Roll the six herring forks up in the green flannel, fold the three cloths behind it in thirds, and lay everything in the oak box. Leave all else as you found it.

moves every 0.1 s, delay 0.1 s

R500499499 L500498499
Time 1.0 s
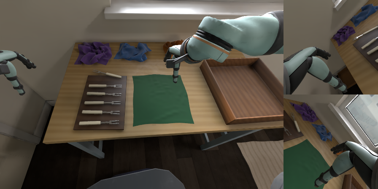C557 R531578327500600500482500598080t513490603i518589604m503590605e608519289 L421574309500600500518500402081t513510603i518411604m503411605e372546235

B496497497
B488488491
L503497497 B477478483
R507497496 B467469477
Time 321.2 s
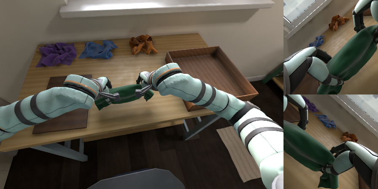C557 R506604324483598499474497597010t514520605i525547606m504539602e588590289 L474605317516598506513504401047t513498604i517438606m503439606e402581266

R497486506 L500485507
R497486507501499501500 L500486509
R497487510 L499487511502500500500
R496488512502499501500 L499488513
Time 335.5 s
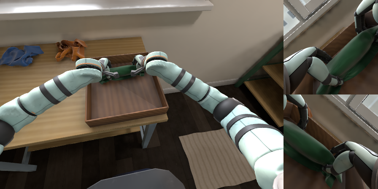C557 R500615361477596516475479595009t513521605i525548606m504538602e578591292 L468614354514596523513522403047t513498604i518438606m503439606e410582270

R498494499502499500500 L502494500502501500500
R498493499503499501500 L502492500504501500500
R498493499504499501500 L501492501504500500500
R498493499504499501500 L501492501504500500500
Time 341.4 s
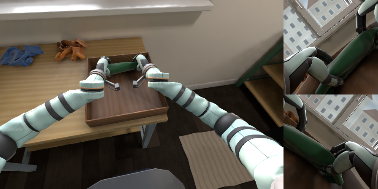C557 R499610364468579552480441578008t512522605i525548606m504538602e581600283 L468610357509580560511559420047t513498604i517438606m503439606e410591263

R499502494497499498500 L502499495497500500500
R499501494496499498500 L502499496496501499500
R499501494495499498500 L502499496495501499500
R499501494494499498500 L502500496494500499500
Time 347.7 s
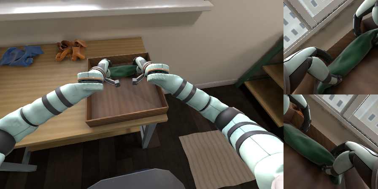C557 R500614360473591532476461589028t513519604i518560606m503560605e581597287 L469613353512591540512539409051t513493604i518429605m504429605e409588265

hold
hold
Rt500499500 L500498499t500502500i500499500m500499500
R500498499t500497500i500503500m500503500 Lt500502500i500498500m500498500
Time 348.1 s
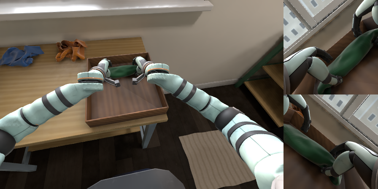C557 R500614360473591532476461589035t513515604i518564606m503563605e581596287 L469613353512591540512539409055t513494604i518427606m504427605e409588265

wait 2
R500498499 Lt500502500i500498500m500498500
Rt500497500i500503500m500503500 L500498498t500502500i500498500
R500497499 Lt500502500
L500498499
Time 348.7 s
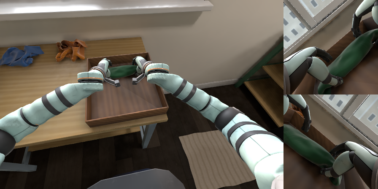C557 R500613360473591532476461589041t513513604i518567606m503566605e581596287 L469613353512591540512539409060t513497604i518424606m504424605e409588265

Lt500502500i500499500m500498500
Rt500496500i499503500m500503500 L500498499t500503500i500497500m500497500
hold
R500498499t500497500
Ri500501500 Lt500503500i500499500m500498500
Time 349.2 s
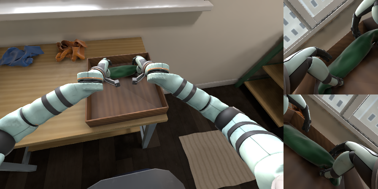C557 R500613360473591532476461589049t512508604i518571606m503570605e581596287 L469613353512591540512539409065t513499605i518422606m504422605e409588265

Rt500497500i500503500m500503500 L500498498t500505500i500498500
R500497499t500498500i500501500m500502500
Rt500495500i500504500m500505500 Lt500506499i500497499m500497500
R500497499t500498500i500501500m500502500 L500498499t500506499i500498500
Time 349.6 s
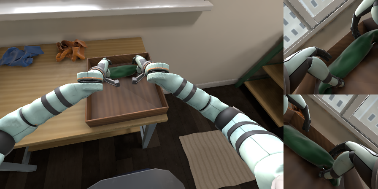C557 R500613360473591532476461589054t512506604i517573606m503573605e580596287 L469612353512591540512539409070t513502605i518419606m504420605e409588265

R500496499t500495500i500505500m500505500 L500496498t500507499i500498500m500497500
R500494499t500498500i500502500m501502500 L501495498
R500492498t500497500i500504500m501503500 L500493498t500501500i500499500
R501490497 L500490497500500500500t500497501
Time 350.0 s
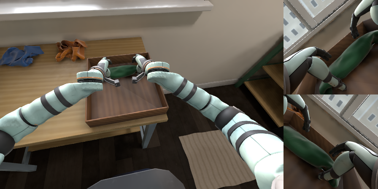C557 R500611360473591532476461589062t512502605i517577606m503577605e581596287 L469611352512591540512539409079t513509604i518417605m504417605e409588265

R501487496499500500500 L500486497498500500500
R500484497497500499500 L501483497497500500500
R500480498495500499500 L501481497496500499500
R500478497495500499500 L500478498495500499500t500499500
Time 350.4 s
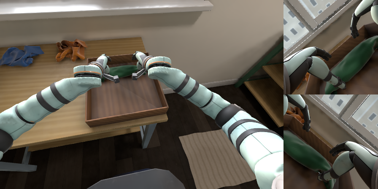C557 R500606359474592529475464590065t512501605i517579606m504578605e580594289 L469606351512592537512536407077t513506605i518416605m504417605e409586267

R500484498496500499500 L501483498496500500500
R500493499
hold
hold
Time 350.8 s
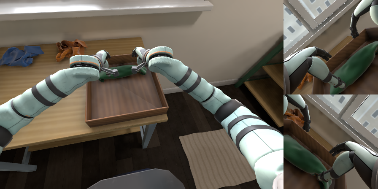C557 R500601358475593525475469592065t512501605i517579606m504578605e579591292 L470601351513594533512532406076t513505605i518416605m504417605e409583269

R500494499501500499500m500499500 L497495499t500499500i500502500m500501500e497494502
R502489499501501498500t500503500 L495490499500500501500t500497501m500502501
R503485500501501497500t501511501i500495501m500497500 L492486499500499502500t500489501i500507501m500504500
R504483501501501496500t500505500i500497500m500496500 L490484499499499503500t500496500i500504500m500505500
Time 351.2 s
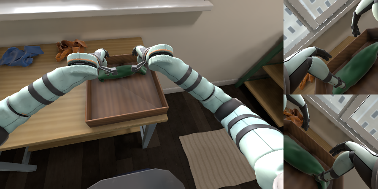C557 R501599358477594526475468592063t512502605i517579606m504577605e579591292 L468598351512594533512532406073t513504605i518418605m504418605e408581269

R506484501501502496500m500496500 L489485500499499504500t500499499i500504500
R506486501501501496500t500501499i500497499m500495500 L488487501500499504500t500500499i500502500m500505500
R507489503501500496500i500498500e503489506 L486489501500500503500i500503500m500505500
R508491505501499496500t500504500i500497500m500495500 L485491502500502503500t500495500i500506500m500505500
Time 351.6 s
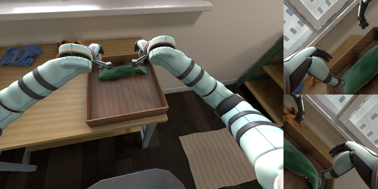C557 R503593359483595528474469591053t513507604i517574606m504572605e579587295 L463593352506594532512532406063t513499605i518423606m504423605e406578270

R508492507501496496500i500496500m500496500 L484492504500504504500t500491500i500508500m500505500
R508493508501494497500t500505500i500494500m500495500 L482493505500506504500t500490500i500505500m500505500
R509494510502493497500t500504500i500497500m500495500 L481494506500508504500t500491500i500504500m500505500
R510494511502493497500t500504500i500496500m500495500 L481495506500508503500t499497500i500504500m500505500
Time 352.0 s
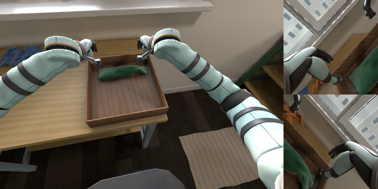C557 R507590363486595528467469589044t513511604i517569606m504567605e582583297 L455590354503595532503532405048t513490605i518430606m504429605e401574269

R508495509501493498500t500504500i500495500 L484496505500507502500t499497500i500504500m500505500
R506497507501495498500 L488497504500506502500t500497500i500505500m500505500
R503498503t500503500i500498500m500498500 Lm500504500
R501498500500499500500t500509499i500495499m500497499 Lt500496499i500504499
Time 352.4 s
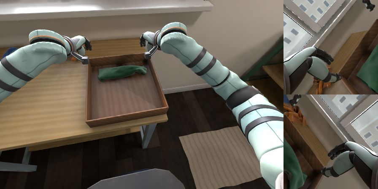C557 R510589367487595529458469585036t513515604i517564606m504563605e585579297 L449590356503595531492531405039t513486605i518435606m504435605e396570266

Rt499500500i500499500m499500500 L500498499t500499500i500501500
Rt500498500
hold
Rm500501500
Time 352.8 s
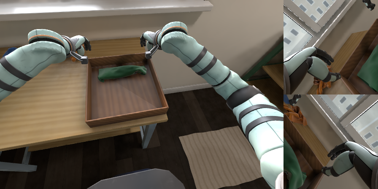C557 R510589367487595529458469585033t512517604i517563606m503563605e585579298 L448589356503595531492531405035t513485605i518437606m504437605e396570266

R500499498t500499500
R500500498
hold
hold
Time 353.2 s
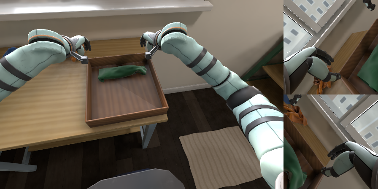C557 R510590367487595529458469585035t513515604i517563606m503563605e585579297 L449589356503595531492531405036t513485605i518436606m504437605e396570266

hold
B501503500
B503511500
R499498499 B506523500
B509536500
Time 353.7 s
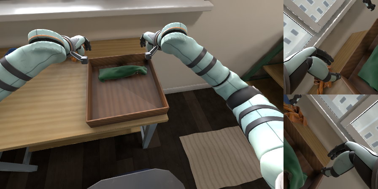C557 R509590367486595529458468585035t513515604i517563606m503563605e584579297 L448589357502595531492531405036t513485605i518436606m504437605e394570266

B511546500
B513553500
B514558500
B515560500
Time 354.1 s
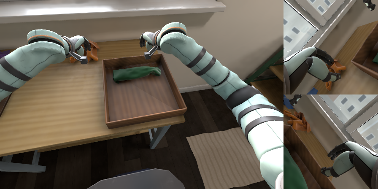C557 R509590367487595529458469585035t513515604i517563606m503563605e585579298 L448590357503595531492531405036t513485605i518436606m504437605e395570266

B515560501
B514557501
B512551500
L502498498 B511543500
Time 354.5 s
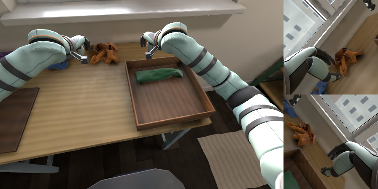C557 R510590367487595528458469585035t513515604i517563606m503563605e586579297 L449590356503595531492531405036t513485605i518436606m504437605e397570266

B508533500
B505521500
B502509500
hold
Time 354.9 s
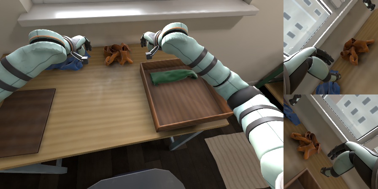C557 R511589367487595529458469585035t513515604i517563606m503563605e588579297 L449590356503595531492531405036t513485605i518436606m504437605e398570266

hold
hold
hold
R489500500500497500500t500499500i500501500m500501500 L493498495500503500500
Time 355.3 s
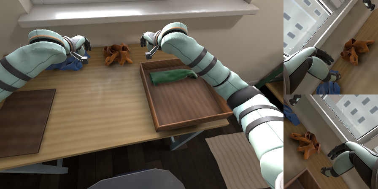C557 R510590367487595529458469585035t513515604i517563606m503563605e585579297 L448589356503595531492532405036t513485605i518436606m504437605e395570266

R480501500500494500500t500497500i500503500m500503500 L488497490500506500500
R470502501500490500500t500496500i500504500m500504500 L481497484500509500500
R462504501500488500500t500498500i500502500m500502500 L477496480500511500500
R461506502501488500500t500495500i500504500m500504500 L476496478500511500500
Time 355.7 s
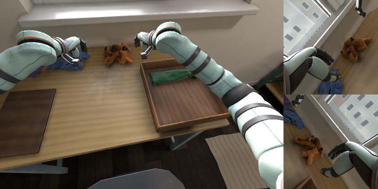C557 R502591368484595527450469581039t513513604i517565606m503566605e580579299 L444589353505595531484532406036t513485605i518436606m504437605e390568261

R463507503501488500500t500498500i500502500m500502500 L476497478500512500500
R465508503500488500500t500494500i500505500m500505500 L478498477500512499500
R467509503499489500500t500498500i500502500m500502500 L479498476501512499500
R467511505499489499500t500494500i500506500m500506500 L480499473503513499500
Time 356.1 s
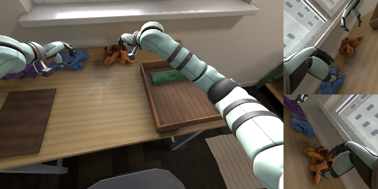C557 R485595369481595524436469570046t512510604i517569606m503569605e569578303 L434588343511595530468532411036t513485605i518436606m504437605e380563249

R468512505498489498500t500498500i500502500m500502500 L480499471504513498500
R471513505498490498500t500495500i500505500m500505500 L482499472505512497500
R475513504498491498500t500497500i500502500m500502500 L484499475505510497500
R483513503498494498500t500496500i500504500m500504500 L488499480503507498500
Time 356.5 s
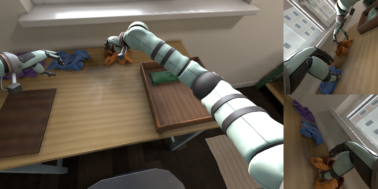C557 R471601372480596517424473560054t512506604i517573606m503573605e555574305 L425588332519592533453538421036t513485605i518436606m504437605e372558233

R490513502499497499500 L493498486501504498500
R496513501 L497498491500502499500
R499512500 L498499494500501500500
R501509500 L499499496
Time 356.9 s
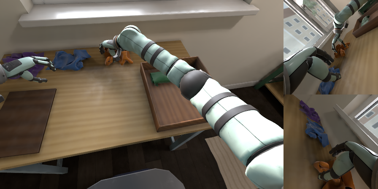C557 R465607373481597514420476555061t512502604i518577606m503577605e546572304 L421588325524591534449542425036t513485605i518436606m504437605e371556226

R501506499
hold
L501498499
hold
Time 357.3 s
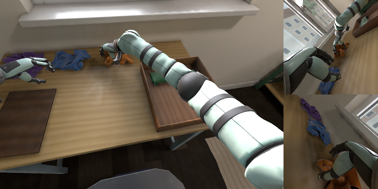C557 R465611374481597514420476556062t512502604i518577606m503577605e544573303 L421589324525591534448542425036t513485605i518436606m504437605e370556225

hold
hold
hold
R503497498 L502498499
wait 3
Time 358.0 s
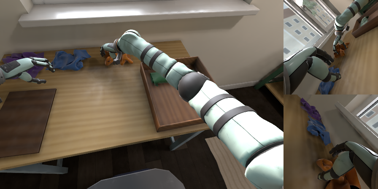C557 R465611374481597514420476556062t512502604i518577606m503577605e545573303 L421588324524591534448542425036t513485605i518436606m504437605e370555225

R501498499
R501499499500500499500
R501500499
R502502499499500498500
R502504498498500498500
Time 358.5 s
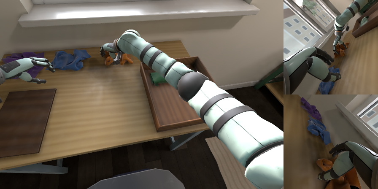C557 R465611374482597514420477556062t512502604i518577606m503577605e544573303 L421588324524591534448542425036t513485605i518436606m504437605e370555225

R501504498499500498500
R501503499499500498500
R501503499498500498500
R502503499498500498500
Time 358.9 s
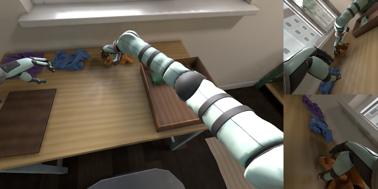C557 R465614374485598512419481556062t512502604i518577606m503577605e542572303 L421588324524591534448542425036t513485605i518436606m504437605e370555225

R502503499499500498500
R502502499
R501500498500500499500
hold
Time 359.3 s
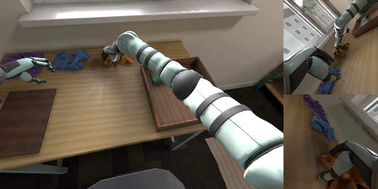C557 R465616374487599510419484556062t512502604i518577606m503577605e539571303 L421589324524591534448542425036t513485605i518436606m504437605e370555225

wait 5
Rt500501500i500502500m500499500
R502499498t500505500i500497500m500495500
R502500498i500498499
Rt500505500m500495500
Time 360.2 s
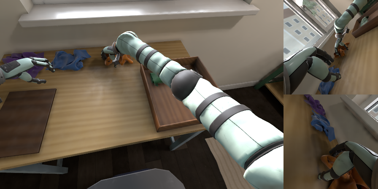C557 R465616374488599510419485556061t512503604i518577606m503576605e539571303 L421588324524591534448542425036t513485605i518436606m504437605e370555225

R501499498t500505500i500497500m500495500
Rt500504500i500494500m500495500
Rt500504500m500495500
Rt500504500i500495500m500495500
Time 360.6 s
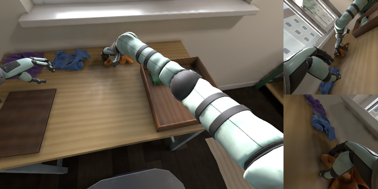C557 R465617374488599510419485556049t512509604i517573605m503569605e538571303 L421588324524591534448542425036t513485605i518436606m504437605e370555225

Rt500504500i500495500m500495500
Rt500504500i500495500m500495500
Rt500504500i500495500m500495500
Rt500504500i500495500m500495500
